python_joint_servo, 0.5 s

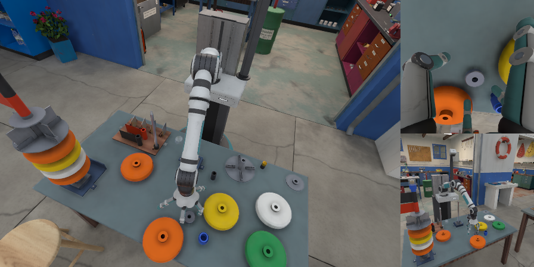R joints -13 62 70 2 46 -35, 707 159 64, 2 2 -100, 67 74 3, 110, tips 0 -63 147, 112 -37 129, 37 51 147, -37 51 147, -112 -36 129. Torso joints 602. Base. Camera 1009 274 913, -65 -19 -74, -37 93 8
arm.servo_j([-0.232, 1.086, 1.219, 0.027, 0.805, -0.618])
arm.gripper.move(0.110)
arm.move_thumb(0.000, -0.063, 0.147)
arm.move_index(0.112, -0.037, 0.129)
arm.move_middle(0.037, 0.051, 0.147)
arm.move_ring(-0.037, 0.051, 0.147)
arm.move_little(-0.112, -0.036, 0.129)
torso.move(0.602)
base.move(0.000, 0.000, 0.000)

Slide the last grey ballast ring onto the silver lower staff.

arm.servo_j([-0.232, 1.166, 1.182, 0.039, 0.763, -0.627])
arm.move_index(0.112, -0.036, 0.130)
arm.move_little(-0.113, -0.036, 0.129)
